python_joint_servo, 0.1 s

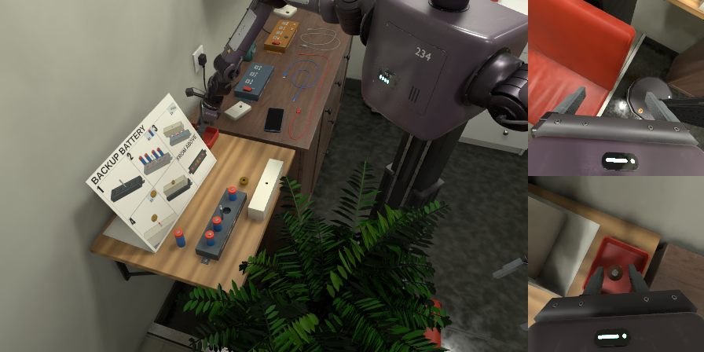R joints 60 82 -119 76 -8 -4 -64, 381 -619 913, 40 -19 -90, -43 -91 0, 44. L joints -26 117 -90 120 56 15 -116, 138 445 1060, 49 -28 -83, -47 -88 2, 110. Torso joints 945. Base. Camera 816 441 1879, -39 -55 -74, -83 57 1
right.servo_j([1.048, 1.429, -2.077, 1.334, -0.136, -0.066, -1.117])
right.gripper.move(0.044)
left.servo_j([-0.458, 2.050, -1.570, 2.100, 0.980, 0.259, -2.018])
left.gripper.move(0.110)
torso.move(0.945)
base.move(0.000, 0.000, 0.000)

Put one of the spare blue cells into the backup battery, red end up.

right.servo_j([1.048, 1.430, -2.077, 1.334, -0.138, -0.066, -1.118])
